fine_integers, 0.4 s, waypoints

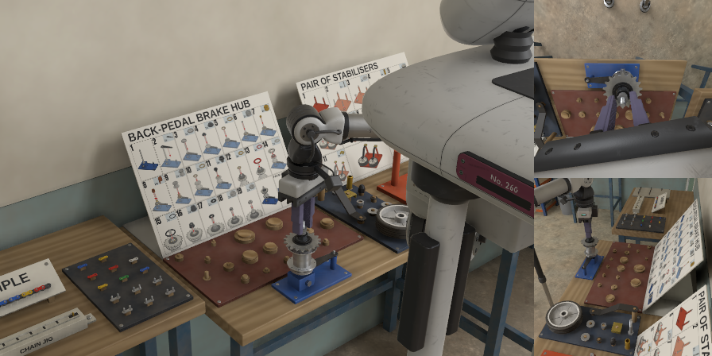R 606 10 150, 0 0 -100, -33 95 0, 24. Camera -442 791 948, 74 -49 -47, -55 -84 1
60571,1035,14963,5207,-30976,-6,2426

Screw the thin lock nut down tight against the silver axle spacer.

60551,1047,14947,5150,-30980,15,26
